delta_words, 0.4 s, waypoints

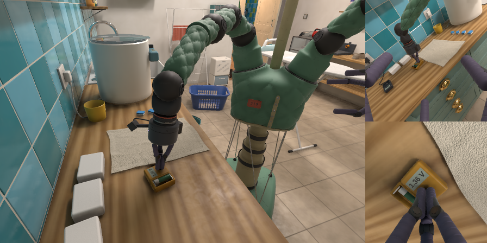R -62 413 433, -12 98 -13, -29 9 95, 2. L 401 178 476, -96 13 27, 27 0 96, 102. Camera 452, 1 51 86, 100 -2 0

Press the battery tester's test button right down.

R right 15 up 73 away 17 tipnear 8 tipleft 8 open 55 L right 0 tipaway 0
